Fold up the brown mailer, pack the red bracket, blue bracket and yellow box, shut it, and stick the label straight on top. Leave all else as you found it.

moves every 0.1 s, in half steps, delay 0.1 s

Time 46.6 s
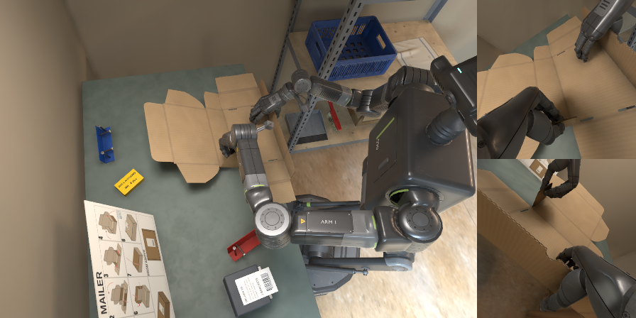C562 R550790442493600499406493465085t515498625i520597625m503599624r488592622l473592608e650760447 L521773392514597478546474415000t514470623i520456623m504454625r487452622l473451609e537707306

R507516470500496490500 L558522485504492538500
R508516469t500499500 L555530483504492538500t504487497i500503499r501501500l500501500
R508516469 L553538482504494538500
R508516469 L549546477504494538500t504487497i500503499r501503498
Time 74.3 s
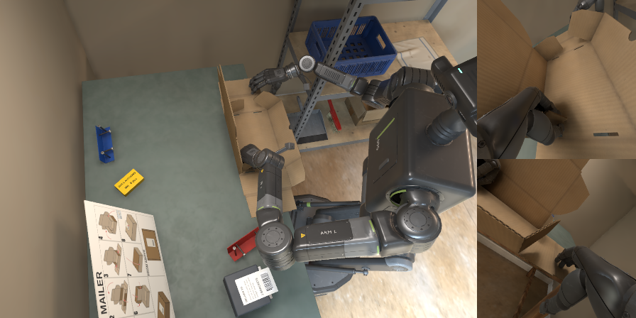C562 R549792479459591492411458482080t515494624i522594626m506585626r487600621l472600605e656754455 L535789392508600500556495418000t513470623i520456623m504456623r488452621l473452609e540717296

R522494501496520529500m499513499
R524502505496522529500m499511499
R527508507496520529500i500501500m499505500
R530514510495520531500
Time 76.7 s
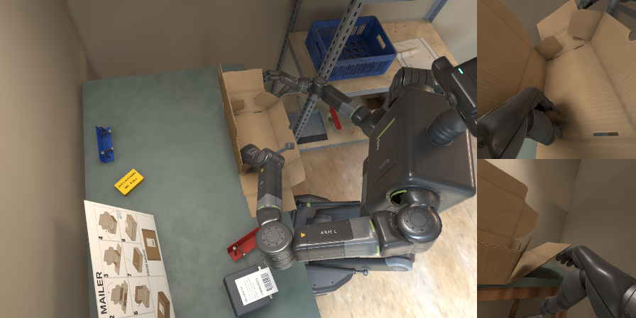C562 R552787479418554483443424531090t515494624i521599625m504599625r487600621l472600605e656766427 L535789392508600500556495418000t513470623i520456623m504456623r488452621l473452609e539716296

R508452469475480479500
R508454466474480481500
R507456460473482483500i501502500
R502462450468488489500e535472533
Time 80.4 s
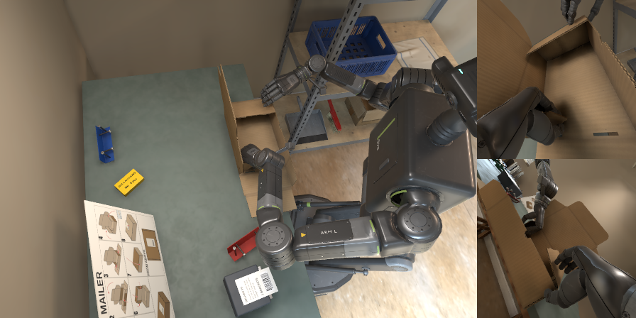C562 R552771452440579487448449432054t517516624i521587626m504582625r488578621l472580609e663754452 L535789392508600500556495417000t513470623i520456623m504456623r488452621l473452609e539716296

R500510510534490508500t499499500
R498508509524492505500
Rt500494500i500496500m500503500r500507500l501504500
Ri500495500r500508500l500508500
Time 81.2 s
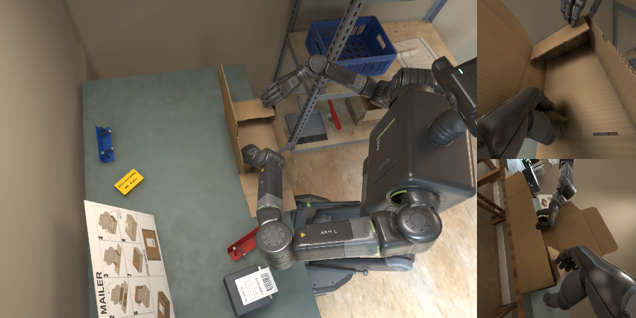C562 R552772453436577498455460420061t515509624i521588625m504584625r488585622l472587609e663753454 L535789392508600500556495417000t513470623i520456623m504456623r488452621l473452609e539716296

Ri501492500
Ri501492500
Ri500493500
hold
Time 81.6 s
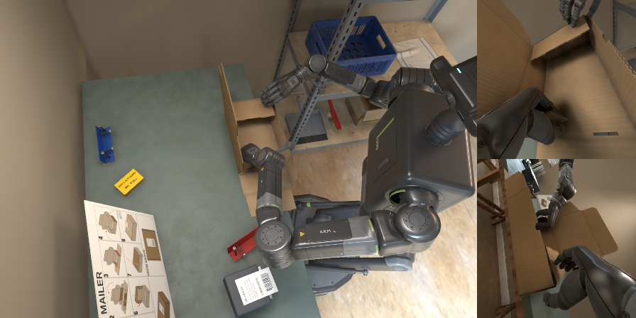C562 R552771454436577497455460420060t515509624i521584625m504584625r488585621l472587609e663753454 L535788392507600499556495417000t513469624i520456623m504455624r488452621l473452609e539716297

L499506494t503483495i499508497m501504499r500501500
R502504501500502497500 L500518490501498496500t505474490i499512494m501506497r501502499
R502506504500504497500 L499526487t505473490i500513494
L501528486499498494500r500502499
R499504502 Lr500501500
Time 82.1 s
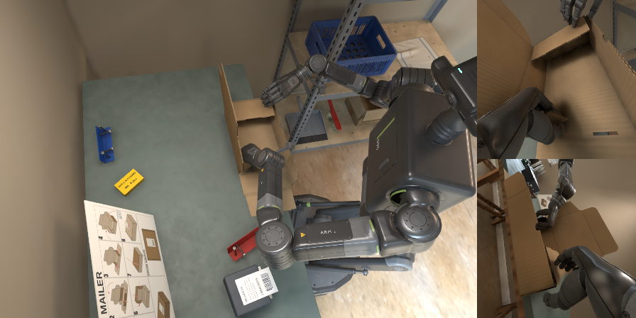C562 R552771454436577498454460420060t515509624i521584625m504584625r488585621l472587609e663753453 L535788392507600500556496417000t513469623i520457623m505456623r488454620l473452609e540717296

Ri501495500
hold
hold
hold
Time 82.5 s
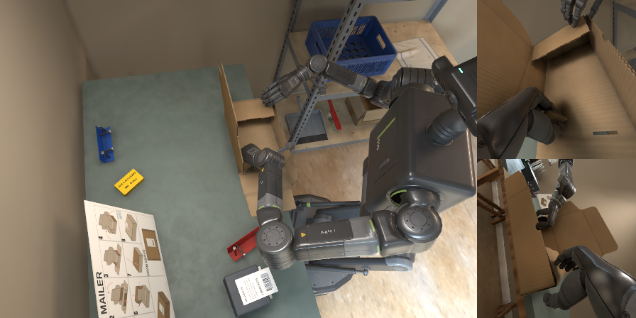C562 R552772454436577498454460421059t515509624i521584625m504584625r488585621l472587609e664753453 L535788392507600500556496417000t514468623i520456623m505456623r488454620l473452609e540717296

R489506502511490495500t500505500i500493500m500495500r500495500l500495500
R480510503520480493500i500495500
R475512507529474491500t500505500i500495500m500495500r500495500l500496500
R472514507529476491500t500504500i500495500m500495500r500495500l500496500
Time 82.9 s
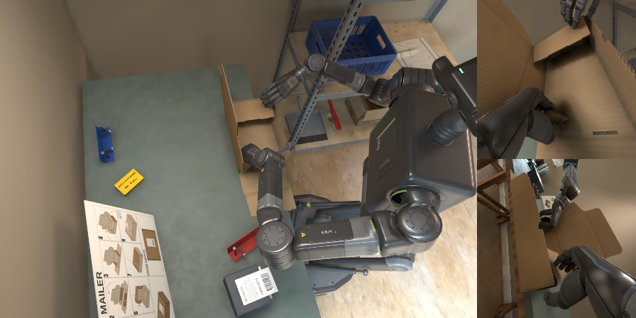C562 R551772454438578499459466416053t515513625i521582625m504580625r488581622l472583609e661752456 L535788392507600500556496417000t514468623i520456623m505455623r488454620l473452609e540717296

R469516502529476491500t500504500i500499500m500495500r500495500l500496500
R464520496529476491500t500504500i500501500m500495500r500495500l500496500
R459524492532474491500t500504500i500502500m500501500r500495500l500496500
R457526491532474491500t499504500m500501500r500495500l500496500
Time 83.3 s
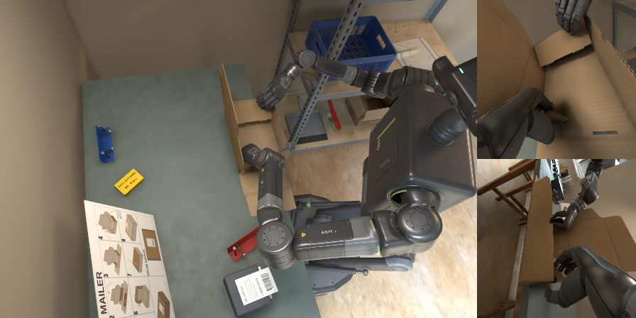C562 R547775454441581503473484405046t516517625i521580625m504576625r488575622l472578609e652748463 L535789392507600500556496417000t514468623i520456623m505455623r488454620l473452609e540717296

R459522492530476490500t499504500r500495500l500496500
R460520493529476491500t500504500m500500501r499500500l500496500
R459520495529476491500t500504500r500501500l500495500
R461520496529474491500t500504500l500495500
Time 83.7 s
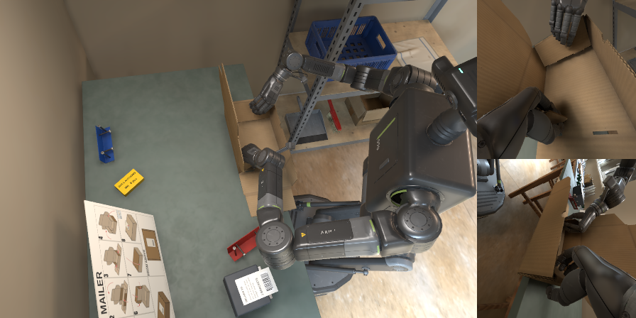C562 R540779452444582509490504401043t515522625i521581625m504579625r487571622l472573609e641746467 L535789392507600500556496417000t514468623i520456623m505455623r488454620l473452609e540717296

R464516496529474491500t500504500m500499500l500495500
R465514497530474492500t500504500l500495500
R472512497530474492500t500504500l500494500
R482510497528476493500t500504500l500494500
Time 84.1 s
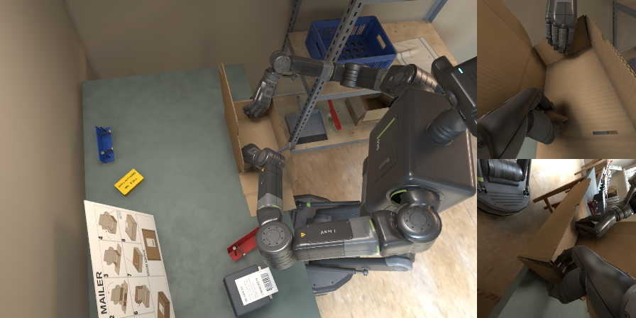C562 R533782452446583516508524403039t515527625i521582625m504579626r487573621l472566609e629744467 L535789392507600500556496417000t514468623i520456623m505455623r488454620l473452609e540717296

R491506498516486495500t500504500l500494500
R496504499507494498500t500504500l500494500
Rt500504500l501494500
Rt500503499i500497500m500498499r500502500l499503501
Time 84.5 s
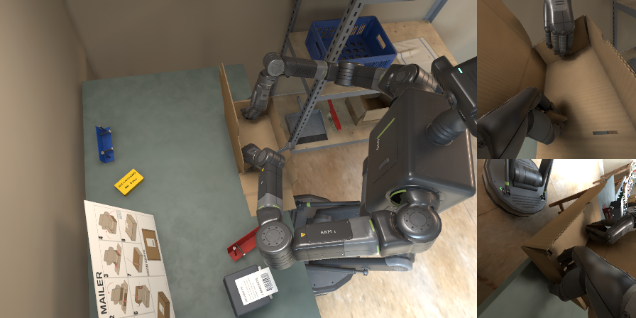C562 R531783452446582520520535408034t515532625i521582625m504578626r487573621l472558610e624742467 L535789392507600500556496417000t514468623i520456623m505455623r488454620l473452609e540717296

Rt500506498i500495500m500497499l500520500
R498500499t503519495i501492501m500493501r499494501l505491497
Rt503521493m500490498r499488497l503490498
Rt503519494m500488496r500488497l502489498
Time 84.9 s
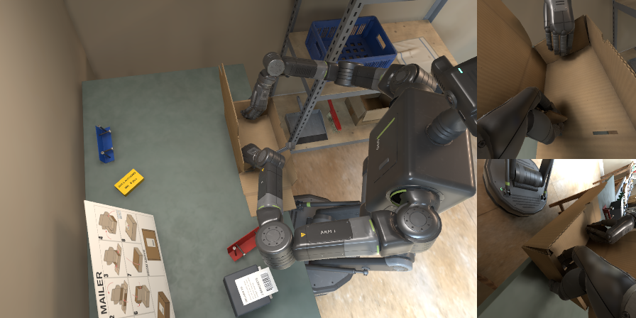C562 R531783452446582520520535408026t516537624i521580626m504575625r487573622l472565610e624742467 L535789392507600499556496417000t514468623i520456623m505455623r488454620l473452609e540717296

Rm500488496r501489496l503491496
Rt502516494m501489496r501489495l504491496
Rt503516494i500496500m501489496r501489495l504491496
Rm501489495r501489495l504491495
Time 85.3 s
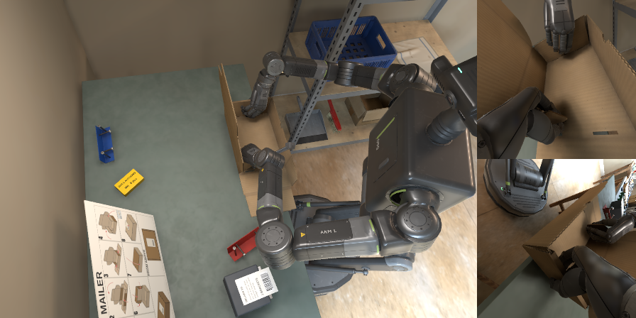C562 R531783452446582520520535409017t516539624i522575626m504567624r487560618l476550607e624742468 L535789392507600500556496417000t514468623i520456623m505455623r488454620l473452609e540717296

Rm501489495r501490495
hold
R499502494500502500500
hold
